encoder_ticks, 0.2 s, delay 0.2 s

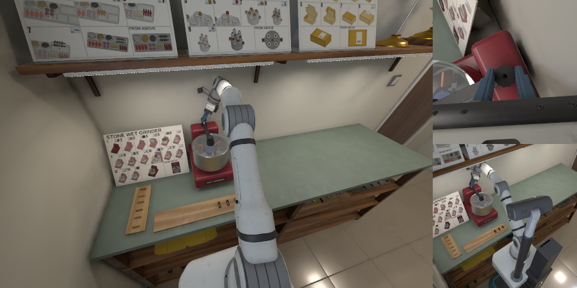R joints 9 49 48 27 79 -82, 786 -14 292, 17 42 -89, 93 -36 0, 30. Torso joints 548. Base. Camera 6 127 731, 75 -21 -63, -27 -96 0
2149,2601,2593,2353,2941,1116,30,548,0,0,2048

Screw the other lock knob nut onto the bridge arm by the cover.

2149,2602,2605,2354,2929,1109,19,548,0,0,2048
